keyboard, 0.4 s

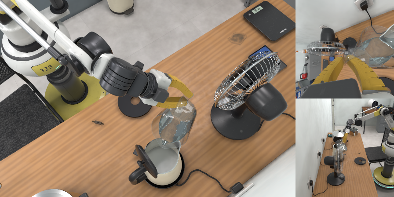R 68 692 315, 68 73 10, -55 60 -58, 8. Camera 1036, -7 91 41, 100 8 0

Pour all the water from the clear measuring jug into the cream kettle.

> a6 r11 s11 i7 l5 x6
